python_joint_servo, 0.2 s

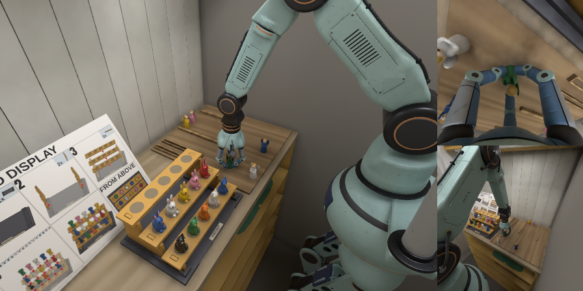R joints -4 37 116 -1 22 3, 429 33 30, 0 0 -100, 100 3 0, 17, tips 0 -15 146, 15 8 146, -16 9 146. Torso joints 309. Base. Camera 118 630 643, 40 -67 -62, -86 -51 0
arm.servo_j([-0.074, 0.645, 2.026, -0.018, 0.377, 0.061])
arm.gripper.move(0.017)
arm.move_thumb(0.000, -0.015, 0.146)
arm.move_index(0.015, 0.008, 0.146)
arm.move_middle(-0.016, 0.009, 0.146)
torso.move(0.309)
base.move(0.000, 0.000, 0.000)

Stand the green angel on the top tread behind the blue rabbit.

arm.gripper.move(0.002)
arm.move_thumb(0.000, -0.005, 0.141)
arm.move_index(0.002, 0.001, 0.139)
arm.move_middle(-0.002, 0.001, 0.139)
